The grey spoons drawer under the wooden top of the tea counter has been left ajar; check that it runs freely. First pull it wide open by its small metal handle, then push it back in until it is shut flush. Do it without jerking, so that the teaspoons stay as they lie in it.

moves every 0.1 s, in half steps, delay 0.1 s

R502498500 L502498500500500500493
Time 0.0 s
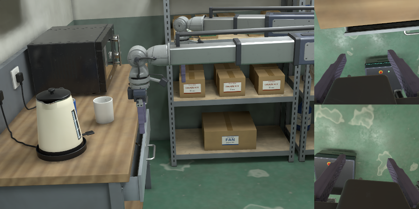C521 R523644699500600500503500600080e547581691 L481644573500600500503500600080e507581572

R504498498 L504498502498504502500
R508498498 L506498506496510504486
R516498497 L510496510492520506500
R524498497 L515496516488528510483
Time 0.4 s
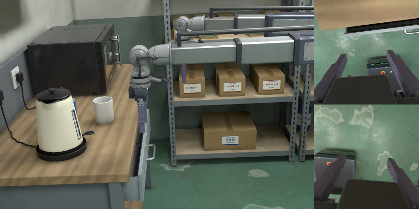C521 R525644699500600500503500600080e549581691 L482644574498600497510503599068e509581574

R532498495 L517494519486534512500
R540498493 L517492523484534513493
R544498493 L515492524484534513500
R548498492 L513490528484534513493
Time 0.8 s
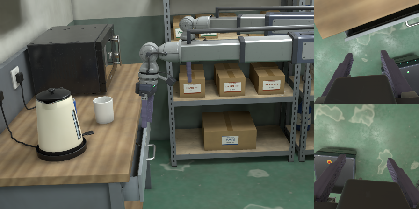C521 R532644698500600500503500600080e556581690 L485643578487599489532515593053e518581583

R548498492 L511490528486534512500
R548498490 L511488532486534512493
R548498490 L509486534486534512500
R548498492 L509486538486534512493
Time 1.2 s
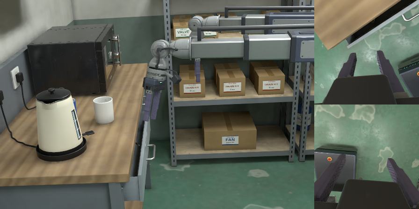C521 R541644696500600500503500600080e563581688 L487641584477596484550526583039e525581589

R548498492 L509484538484534513500
R548498492 L509484542484534513494
R550498490 L507484544486534512500
R548498490 L508482548486534512500
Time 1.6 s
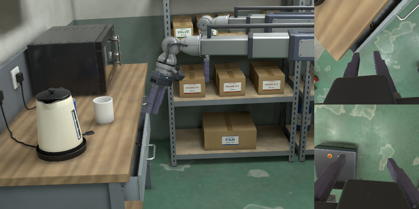C521 R552643695500600500503500600080e575581686 L489638593463591481567540563026e536581599

R548498490 L510482550486534512500
R548498492 L510480552486534512500
R548498492 L510480554486534512500
R548498492 L512480558484534513500
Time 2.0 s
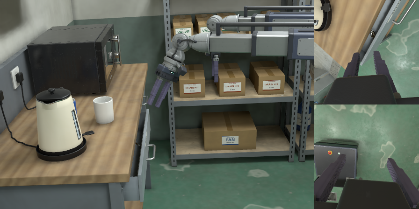C521 R561643693500600500503500600080e585581684 L491634604451585483575552541026e545581607

R546498492 L512480562484534513500
R544498493 L514478564486534512500
R540498493 L514478564486534512500
R534498493 L516478567486534512500
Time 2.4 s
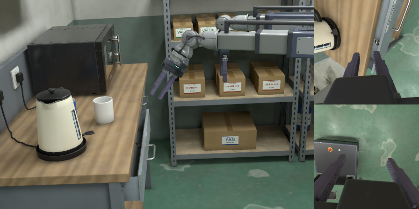C521 R569643692500600500503500600080e591581683 L493631615441580486577560519026e551581613

R526498493 L516480559488530510500
R518498495 L514486548490524508500
R510498498 L507490530494516504500
hold
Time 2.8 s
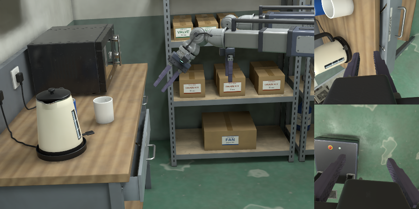C521 R574643691500600500503500600080e597581681 L496628627434575492575566498026e560581621

hold
hold
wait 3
R502498498
hold
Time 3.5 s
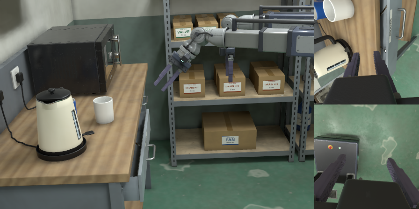C521 R574643691500600500503500600080e597581681 L496627627434574493575566498026e560581621

R500498498
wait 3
R500504498 L502502500
R500512500e500514500 L502512500e502514500
R500522500e500524500 L500522500500500500500e502524500
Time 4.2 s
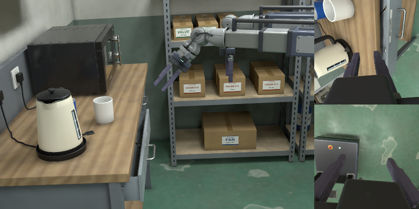C521 R574644691500600500503500600080e597581681 L496628627434574493575566498026e560581621

R502532500e502534500 L500532498e500534500
R502540498e502540500 L500540498e500540500
R500548498e500544500 L500548498e498544500
R500556498e500548500 L500556500e494548500
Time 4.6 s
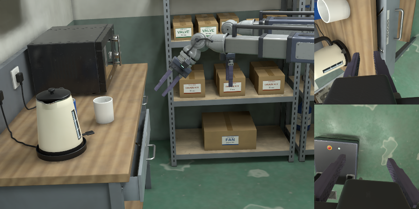C521 R574651691500600500503500600080e597590681 L496635627434574493575566498026e560590621

R500558500e500546500 L500558500e494546500
R500558500e500546500 L500554498e496546500
R500558500e500546500 L502552498e500546500
R500560498e500546500 L502552498e500546500
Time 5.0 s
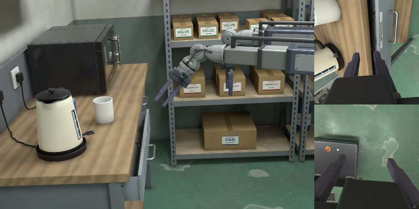C521 R574661691500600500503500600080e597600681 L496646627435576493576565498026e559600621

R500558498e500546500 L500552500e498546500
R500558498e500546500 L500552500e498546500
R500558500e500548500 L500552500e500548500
R502558500e500546500 L500552500e500546500
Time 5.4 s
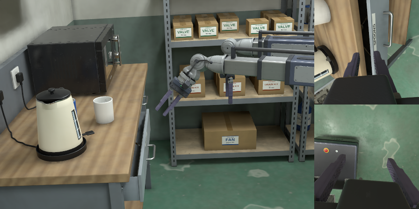C521 R574671691500600500503500600080e597610681 L496656627435576493576565498026e559610621

R502558500e502546500 L500552500e500546500
R500558498e500546500 L502552498e500546500
R500558498e500546500 L502552498e500546500
R500560500e500548500 L500554498e498548500
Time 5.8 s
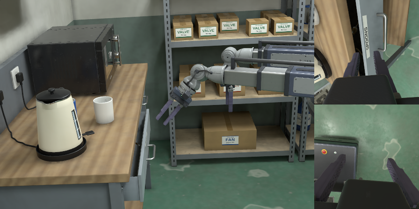C521 R574681691500600500503500600080e597620681 L496666627435576493576565498026e559620621

R500558500e500546500 L500552500e498546500
R500560500e500548500 L500554500e498548500
R500558498e500546500 L500550500e500546500
R500560498e500548500 L500552498e498548500
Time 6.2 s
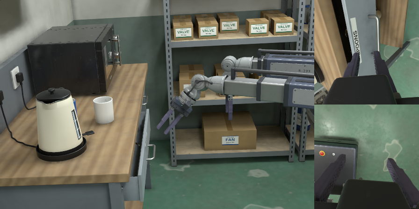C521 R574691691500600500503500600080e597630681 L496676627435576493576565498026e559630621

R500558498e500546500 L500552498e500546500
R500558500e500546500 L500552500e500546500
R500558500e500546500 L500552500e500546500
R500556500e500548500 L502548500e502548500
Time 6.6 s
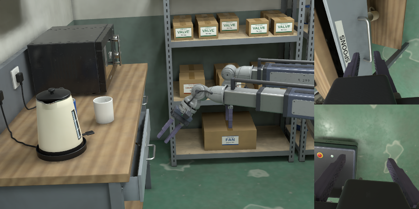C521 R574701691500600500503500600080e597640681 L496686627435576493576565498026e559640621

R502548500e502548500 L502542498e506548500
R502538500e502540500 L500532500e506540500
R500522498e500524500 L500520500e502524500
R500508498e500510500 Le500510500
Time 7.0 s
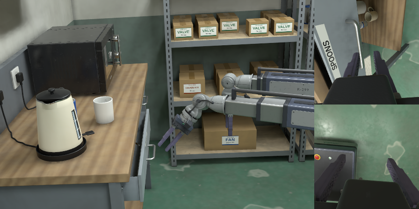C521 R574710691500600500503500600080e597648681 L496694627434574493575566498026e560648621

Re500502500 L500500498
hold
hold
hold
L492498500
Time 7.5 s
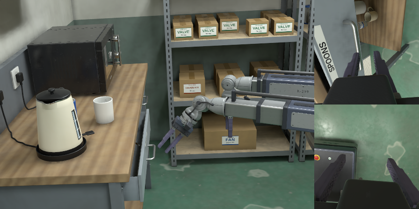C521 R574711691500600500503500600080e597648681 L496695627434574493575567498026e560648621

L484500501
L474500501
L472502501500500498500
L474506499500500494500
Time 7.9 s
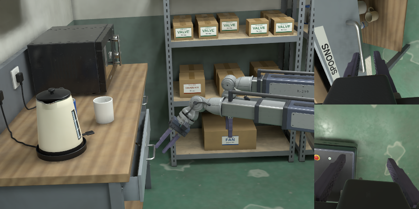C521 R574711691500600500503500600080e597648681 L492695628434575493575566498026e557648621

L476512499502500490500
L480514497502500488500
L484516499502502488496
R500498500 L488514498502502488500
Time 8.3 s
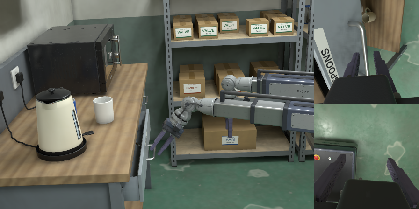C521 R574711691500600500503500600080e597648681 L487698627440580494580560498026e547648621

L492512498500500490486
L492508498500500492500
L494504498
hold
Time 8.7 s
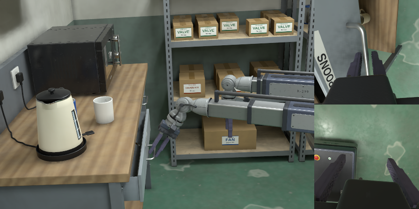C521 R574711691500600500503500600080e597648681 L485700627444583494583556498014e544648621

hold
L500498500500500500488
hold
hold
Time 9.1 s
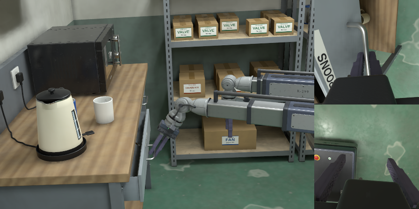C521 R574711691500600500503500600080e597648681 L485700627445583494583555498010e543648621

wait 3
L506500500
L516500499
L530500499
L542500499
L554500498
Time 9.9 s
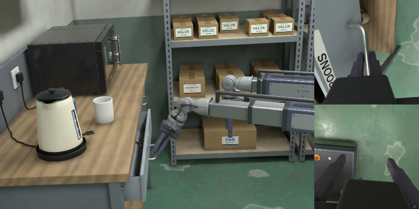C521 R574711691500600500503500600080e597648681 L489700627445583494583555498010e547648621

L566500498
L578500497
L586500497
L590500497
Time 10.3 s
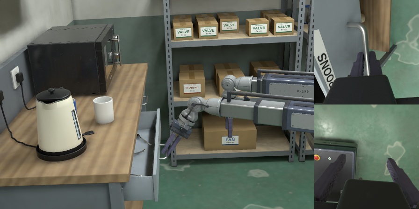C521 R574711691500600500503500600080e597648681 L502700627444583494583556498010e561648619

L592500497
L590500497
L590500497
L588500497
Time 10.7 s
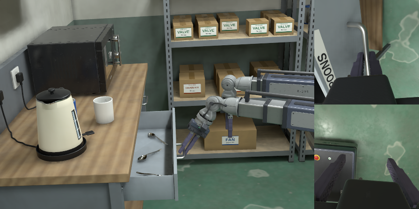C521 R574711691500600500503500600080e597648681 L520700626444583494583556498010e579648618

L586500497
L580500497
L572500498
L562500498
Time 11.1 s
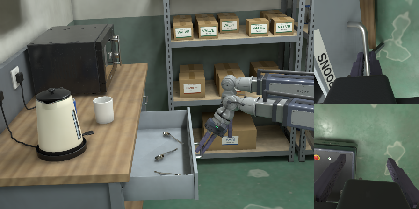C521 R574711691500600500503500600080e597648681 L535700626444583494583556498010e590648616

L552500498
L540500499
L532500499
L522500499
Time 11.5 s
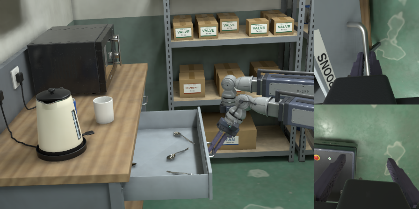C521 R574711691500600500503500600080e597648681 L546700625445583494583555498010e602648615

L516500499
hold
L504500500
hold
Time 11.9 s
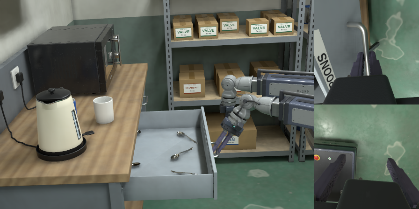C521 R574711691500600500503500600080e597648681 L549700625445583494583555498010e604648614

hold
L494500500
L484500501
L470500501
L456500501
L442500502
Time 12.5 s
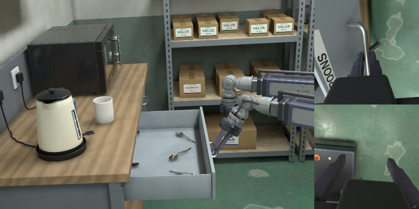C521 R574711691500600500503500600080e597648681 L545700625445583494583555498010e599648615

L430500502
L416500503
L408500503
L404500503
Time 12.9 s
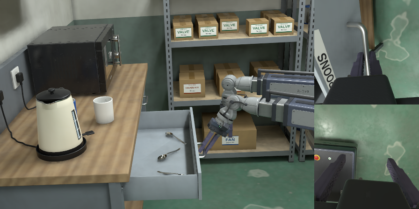C521 R574711691500600500503500600080e597648681 L534700626445583494583555498010e589648616

L406500503
L406500503
L404500503
L404500503
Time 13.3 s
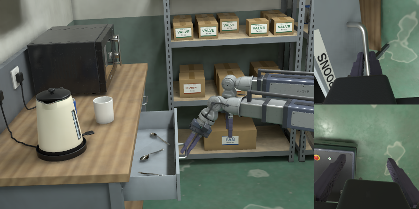C521 R574711691500600500503500600080e597648681 L515700626445583494583555498010e571648618

L404500503
L406500503
L406500503
L412500503
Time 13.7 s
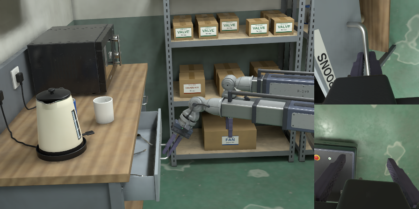C521 R574711691500600500503500600080e597648681 L494700627445583494583555498010e549648620

L418500503
L430500502
L440500502
L452500502
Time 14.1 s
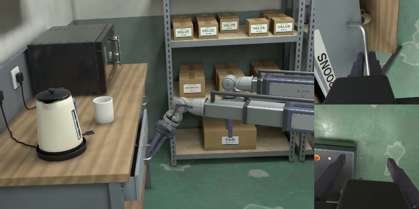C521 R574711691500600500503500600080e597648681 L479700627445583494583555498010e536648621

L460500501
L470500501
L476500501
L484500501
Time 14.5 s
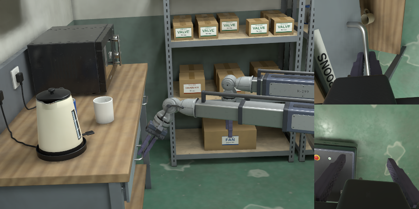C521 R574711691500600500503500600080e597648681 L472700628444583494583556498010e529648622

L494500500
L494500500
L492500500
hold
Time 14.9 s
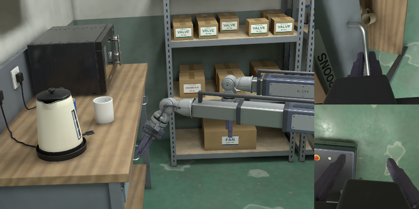C521 R574711691500600500503500600080e598648681 L470700628445583494583555498010e528648622

hold
hold
L494500500500500500515
L496498500
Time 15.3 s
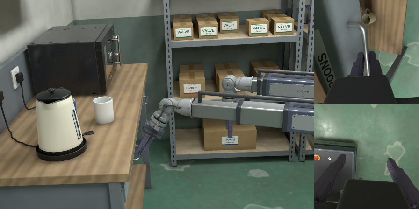C521 R574711691500600500503500600080e597648681 L470700628445583494583555498010e528648622

L498498500
L500498500
L504496500500500502500
L504492500500500504500
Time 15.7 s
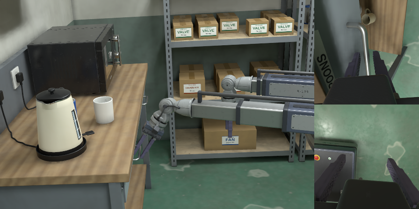C521 R574711691500600500503500600080e597648681 L470700628445583494583555498025e528648622

L508490500498500506500
L512486500498500510500
L514480502500500514540
L522476501501500516540
